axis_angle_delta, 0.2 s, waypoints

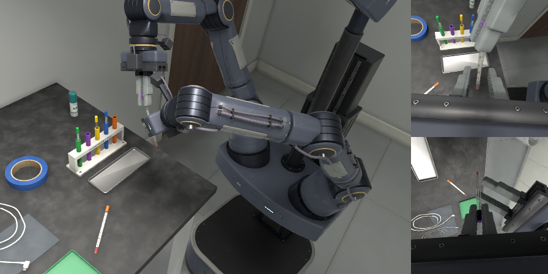R 492 -244 316, 29 47 -83, -26 88 41, 7. L 490 -207 265, -14 -64 -75, -99 11 10, 27. Camera 1000 325 907, -61 -43 -67, -69 71 17

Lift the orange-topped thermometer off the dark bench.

right position: 0.6 -1.7 0.8; rotation: -0.66 0.22 -0.72 2.6; gripper: 0.0
left position: 0.6 1.8 -0.3; rotation: 0.50 -0.81 -0.29 1.7; gripper: 3.0
